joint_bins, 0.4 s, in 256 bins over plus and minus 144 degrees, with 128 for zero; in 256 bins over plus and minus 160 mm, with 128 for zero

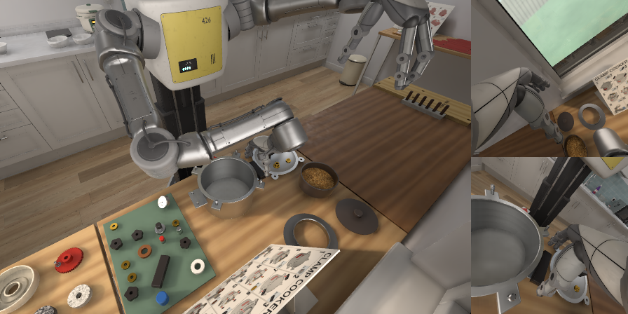R joints 61 24 -63 99 102 -97 -86, 465 16 125, 0 0 -100, -99 16 0, 94, tips 10 -4 133, 26 106 135, 6 106 135, -11 44 70. L joints 95 46 -57 104 71 -98 74, 674 65 536, 0 0 -100, -100 0 0, 104, tips 9 10 133, 25 -112 135, 6 -113 135, -11 -113 131. Torso joints 802. Base. Camera 839 -387 703, -55 44 -71, 61 79 2

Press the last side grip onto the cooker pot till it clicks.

128 137 133 134 133 127 131 236 128 128 128 128 128 128 128 129 128 128 128 128 128 128 128 128 128 128 128 255 128 128 128 128 128 128 128 128 128 128 128 128 128 128 128 128
